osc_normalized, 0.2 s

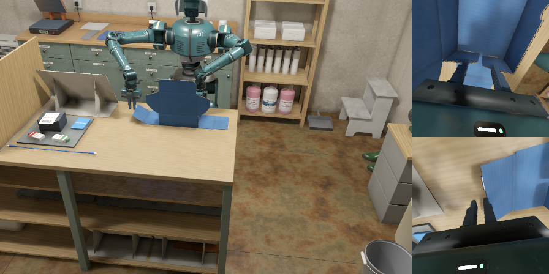R 487 -302 64, 0 -2 -100, 0 100 -2, 15. L 487 102 92, 2 -1 -100, -100 2 -2, 51. Base. Camera 2370 312 1156, -83 -7 -56, -10 99 3

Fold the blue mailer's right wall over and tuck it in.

[0.002, -0.064, -0.089, 0.000, 0.000, 0.000, 0.72, 0.000, 0.000, 0.000, 0.000, 0.000, 0.000, 0.04, 0.000, 0.000, 0.000]
